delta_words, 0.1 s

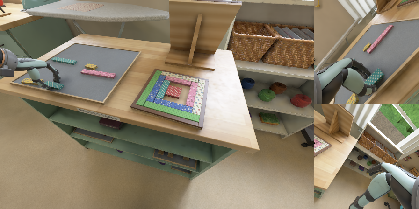R 334 106 80, -10 99 -1, 56 7 82, 81, tips 13 -10 103, 18 89 104, 3 90 105. L -390 287 343, 0 100 0, -27 0 -96, 27, tips 13 -19 105, 18 -59 106, 4 -58 105. Base. Camera 1091, 0 77 64, 100 0 0

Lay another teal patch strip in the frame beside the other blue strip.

R right 0 L left 1 down 2 near 1 tipaway 0 close 1t500499500i500500500m500500500 B500500500
